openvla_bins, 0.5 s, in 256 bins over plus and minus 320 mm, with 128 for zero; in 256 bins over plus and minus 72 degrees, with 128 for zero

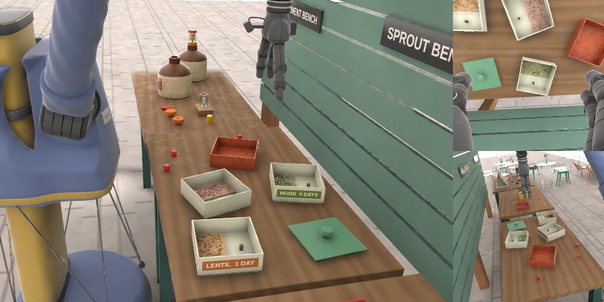R 120 -186 1190, -4 90 44, -12 -44 89, 152, tips 0 -92 177, 15 90 178, -15 90 178. Base. Camera 706, 4 -90 -43

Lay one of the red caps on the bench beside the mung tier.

128 128 128 128 128 128 255 128 128 128 128 128 128 128 128 128 104 175 133
